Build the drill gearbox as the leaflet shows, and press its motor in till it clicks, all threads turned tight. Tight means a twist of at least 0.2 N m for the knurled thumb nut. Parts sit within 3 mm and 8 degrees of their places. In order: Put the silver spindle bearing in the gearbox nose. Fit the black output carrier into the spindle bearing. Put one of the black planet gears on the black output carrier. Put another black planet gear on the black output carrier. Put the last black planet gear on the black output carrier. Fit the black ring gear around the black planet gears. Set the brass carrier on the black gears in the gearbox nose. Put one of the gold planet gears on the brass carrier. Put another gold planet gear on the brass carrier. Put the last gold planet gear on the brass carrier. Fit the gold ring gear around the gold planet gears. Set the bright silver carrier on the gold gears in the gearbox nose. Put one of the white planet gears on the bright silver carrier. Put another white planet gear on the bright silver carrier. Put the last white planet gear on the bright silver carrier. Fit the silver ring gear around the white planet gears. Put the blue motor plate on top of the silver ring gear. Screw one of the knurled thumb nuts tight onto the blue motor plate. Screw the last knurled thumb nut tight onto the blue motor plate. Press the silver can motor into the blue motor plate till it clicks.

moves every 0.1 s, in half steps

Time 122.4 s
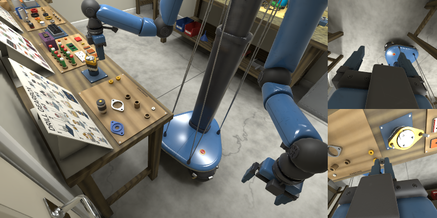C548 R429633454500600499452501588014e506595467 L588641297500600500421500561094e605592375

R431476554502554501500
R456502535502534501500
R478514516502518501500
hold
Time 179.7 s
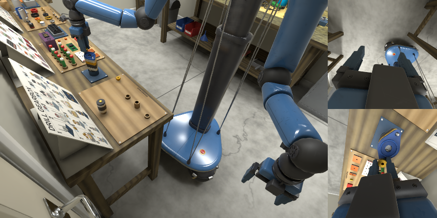C548 R407634469500600500479500402023e486588470 L588641297500600500421500561094e605592375

R500500500500540500500
R499500502500588500500
R499500502500610500500
R500500500500616500500
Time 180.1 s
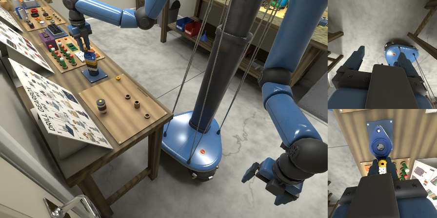C548 R407634469500600500424500436023e486588470 L588641297500600500421500561094e605592375

R500500500500616500500
R500500500500616500500
R499500502500618500500
R499500502500618500500
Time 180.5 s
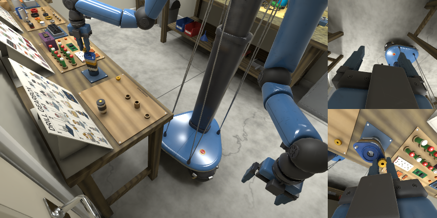C548 R407634469500600500402500520023e486588470 L588641297500600500421500561094e605592375

R499500502500616500500
R500500500498616499500
R500500500498616499500
R500500500500616500500
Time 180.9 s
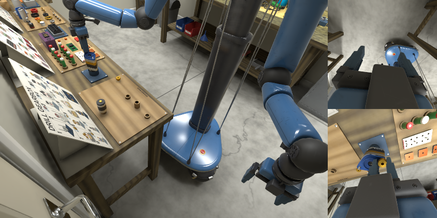C548 R407634469500600500454500589023e486588470 L588641297500600500421500561094e605592375

R499500502500618500500
R499500502500618500500
R499500502500616500500
R499500502500616500500
